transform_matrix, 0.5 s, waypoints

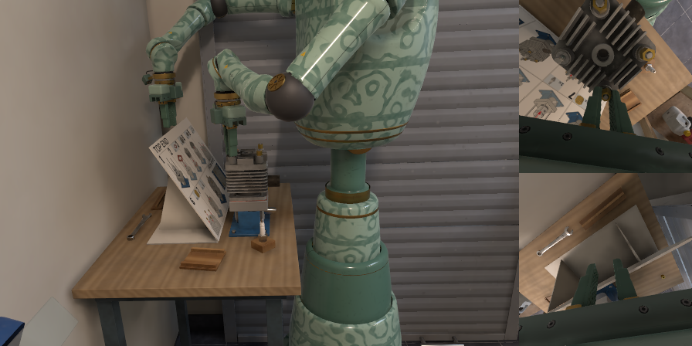R 478 -274 271, 0 0 -100, -58 -82 0, 24. L 326 -11 230, 0 0 -100, -24 97 0, 12. Base. Camera 462 978 485, -20 -93 -31, -97 22 -4
right matrix: 0.816 -0.578 0.000 0.478 -0.578 -0.816 -0.002 -0.274 0.001 0.002 -1.000 0.271; gripper: 0.024
left matrix: -0.971 -0.240 0.005 0.326 -0.240 0.971 -0.002 -0.011 -0.004 -0.003 -1.000 0.230; gripper: 0.012
base: 0.000 0.000 0.000

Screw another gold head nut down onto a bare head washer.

right matrix: 0.816 -0.578 0.000 0.477 -0.578 -0.816 -0.002 -0.274 0.001 0.002 -1.000 0.271
left matrix: -0.707 0.707 0.007 0.325 0.707 0.707 0.000 -0.013 -0.005 0.005 -1.000 0.230; gripper: 0.009
